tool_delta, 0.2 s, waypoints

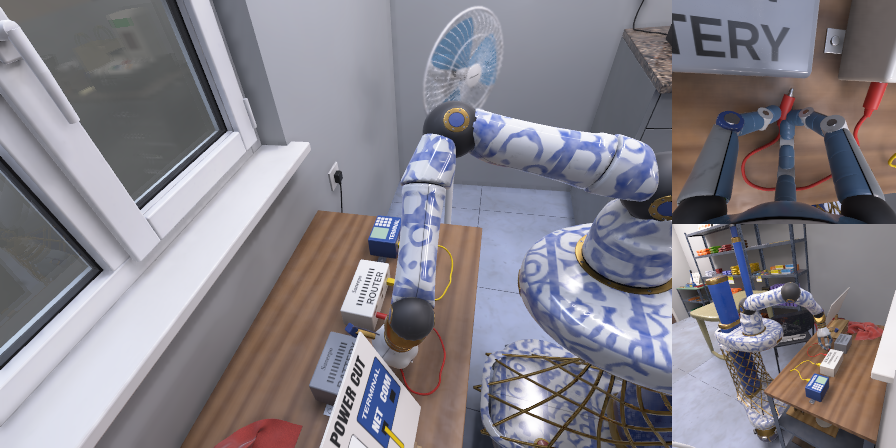R -12 756 395, -21 95 23, 72 -1 69, 5, tips 0 -13 145, 6 9 144, -4 7 143. Base. Camera 771, -11 65 75, 99 16 0

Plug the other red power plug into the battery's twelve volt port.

R500503504499500500533t500533476i469476466m531478466 B500500500
